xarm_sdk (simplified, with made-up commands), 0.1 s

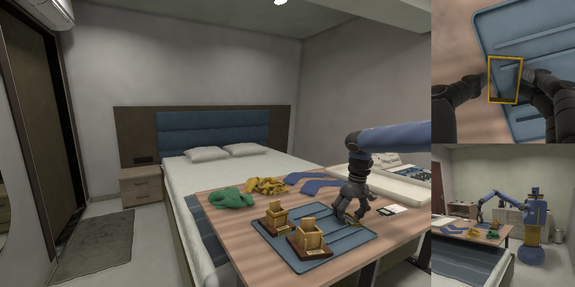R 403 -922 28, 1 0 -100, 47 88 0, 44, tips 0 -33 176, 15 34 178, -15 34 178. Base. Head -32 13. Camera 131 -58 524, 83 -51 -22, -52 -85 -1
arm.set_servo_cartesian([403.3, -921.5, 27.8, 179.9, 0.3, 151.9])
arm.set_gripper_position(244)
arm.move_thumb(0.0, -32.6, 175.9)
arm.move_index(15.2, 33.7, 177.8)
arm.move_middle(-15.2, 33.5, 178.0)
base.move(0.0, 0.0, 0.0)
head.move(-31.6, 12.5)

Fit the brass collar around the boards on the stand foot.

arm.set_servo_cartesian([403.2, -921.4, 28.1, 179.9, 0.3, 151.9])
arm.set_gripper_position(160)
arm.move_thumb(0.0, -18.4, 172.1)
arm.move_index(15.2, 22.8, 174.9)
arm.move_middle(-15.2, 22.6, 175.0)
